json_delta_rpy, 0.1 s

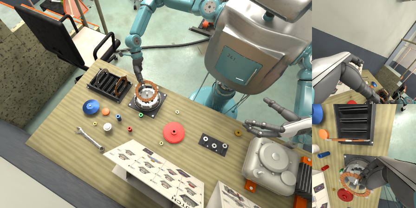R 473 -367 120, 49 83 -26, -12 -23 -97, 0, tips 15 41 123, 22 53 125, 6 53 124. L 481 153 464, -8 -96 -26, -99 10 -7, 96, tips 15 12 123, 21 -106 124, 4 -106 125. Base. Camera 855 53 977, -34 -28 -90, -63 78 -1

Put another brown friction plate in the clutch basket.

{"right": {"position": {"x": -0.7, "y": 0.6, "z": -0.7}, "rotation": {"roll": 0.4, "pitch": -0.1, "yaw": -0.2}, "grip": 0.01}}
